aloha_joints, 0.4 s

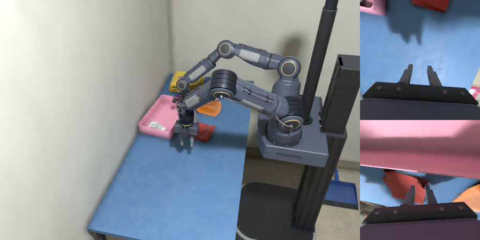R joints 7 80 9 53 -14 70 8, 533 -115 29, -40 28 -87, -6 -96 -28, 26. L joints 14 51 18 95 -50 46 -53, 500 197 121, 0 0 -100, -100 -1 0, 38. Torso joints 591. Base. Camera 178 1335 1159, 24 -76 -60, -96 -27 -3
[0.236, 0.891, 0.309, 1.666, -0.879, 0.807, -0.918, 0.35, 0.128, 1.402, 0.162, 0.932, -0.236, 1.228, 0.132, 0.23, 0.591, 0.000, 0.000, 0.000]

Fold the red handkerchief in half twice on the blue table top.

[0.206, 0.921, 0.310, 1.639, -0.880, 0.816, -0.910, 0.32, 0.099, 1.359, 0.141, 0.968, -0.277, 1.196, 0.118, 0.29, 0.592, 0.000, 0.000, 0.000]
